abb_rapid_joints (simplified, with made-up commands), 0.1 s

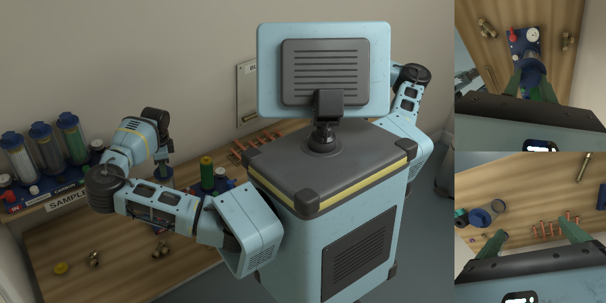R joints 108 65 -87 112 -82 98 -131, 402 -331 270, 0 1 -100, 0 100 1, 110. L joints 110 47 -100 100 96 -86 -57, 469 251 216, 1 1 -100, 94 -34 1, 36. Torso joints 510. Base. Camera -510 582 1190, 64 -38 -67, -53 -85 -2
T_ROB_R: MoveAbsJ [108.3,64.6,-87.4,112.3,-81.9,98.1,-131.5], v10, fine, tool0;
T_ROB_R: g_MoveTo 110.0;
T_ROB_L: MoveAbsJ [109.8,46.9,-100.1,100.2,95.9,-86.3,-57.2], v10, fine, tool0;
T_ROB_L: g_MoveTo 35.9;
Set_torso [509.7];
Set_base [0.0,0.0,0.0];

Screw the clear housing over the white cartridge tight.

T_ROB_R: MoveAbsJ [108.2,64.7,-87.5,112.3,-82.0,98.1,-131.5], v10, fine, tool0;
T_ROB_L: MoveAbsJ [108.5,46.8,-98.5,99.9,95.7,-87.5,-83.8], v80, fine, tool0;
T_ROB_L: g_MoveTo 29.9;
Set_base [0.0,-0.2,0.0];
